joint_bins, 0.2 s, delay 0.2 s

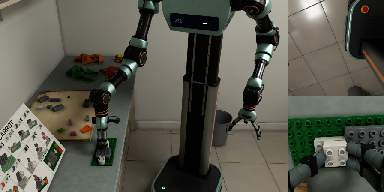R joints 20 5 60 6 -78 -29, 518 -276 853, 3 2 -100, 90 43 4, 25, tips 0 -22 145, 12 21 146, -12 21 146. L joints -52 13 102 10 -50 93, 66 301 787, 0 0 -100, 0 -100 0, 126, tips 0 75 145, 12 -74 147, -12 -74 147. Torso joints 915. Base. Camera 1364 383 1681, -77 -40 -49, -45 89 -2

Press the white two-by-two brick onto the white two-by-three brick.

129 128 124 128 131 128 20 128 128 128 128 128 128 128 128 128 128 128 128 128 128 128 255 128 128 128 128 128 128 128 128 128 128 128 128 128
